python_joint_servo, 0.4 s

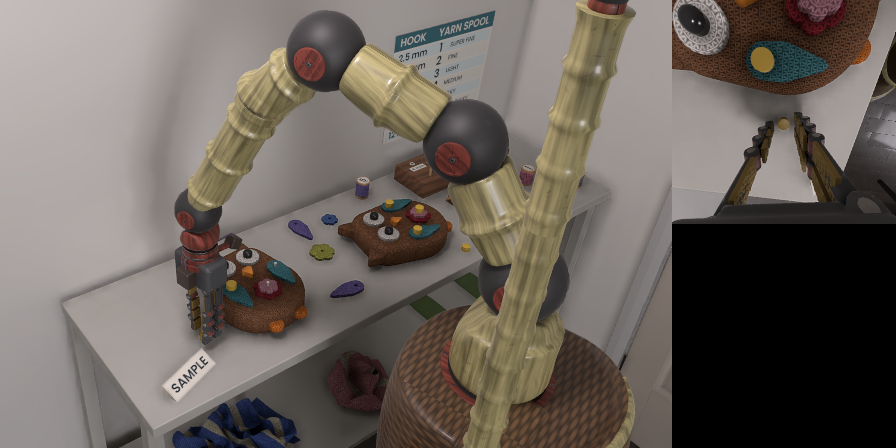R joints -11 33 27 93 0 27 -77, 584 108 35, -1 0 -100, -100 5 1, 33. Torso joints 249. Base. Camera -203 863 1085, 45 -67 -59, -80 -59 7
arm.servo_j([-0.190, 0.570, 0.474, 1.624, 0.007, 0.476, -1.338])
arm.gripper.move(0.033)
torso.move(0.249)
base.move(0.000, 0.000, 0.000)

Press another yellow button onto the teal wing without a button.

arm.servo_j([-0.190, 0.595, 0.486, 1.612, 0.007, 0.444, -1.338])
